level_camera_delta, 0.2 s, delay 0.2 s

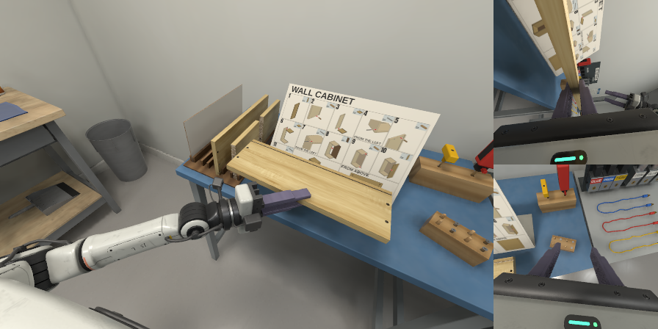R 532 227 166, 38 87 33, 65 0 -76, 70. L 137 378 294, 96 4 28, 5 -100 0, 16. Base. Camera 502, 0 68 74, 100 0 0

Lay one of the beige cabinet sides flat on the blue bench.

R500500500500500500500 L497583479500496496484 B500500500
